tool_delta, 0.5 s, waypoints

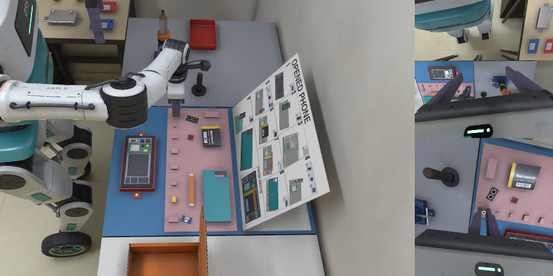R -36 949 709, 0 100 0, 6 0 -100, 13. L -251 696 816, 0 100 0, -17 0 98, 128. Base. Camera 981, 6 84 54, 100 -7 0

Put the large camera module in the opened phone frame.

R460552471500500502496 L500500500 B500500500
